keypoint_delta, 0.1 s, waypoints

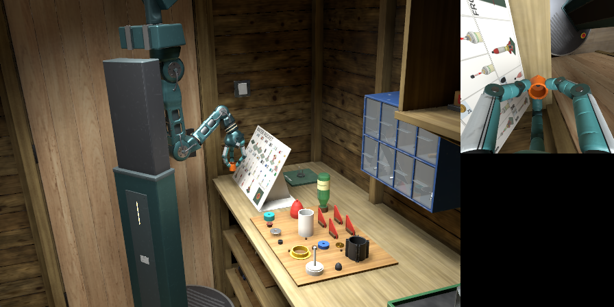R -23 679 1855, -10 99 4, -93 -11 35, 29, tips 0 -21 152, 21 12 152, -20 11 152. Base. Camera 1627, -2 32 95, 100 5 0

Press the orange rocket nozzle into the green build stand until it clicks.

R499500499488498506516502495t500508497i489492495m511496495 B508500476
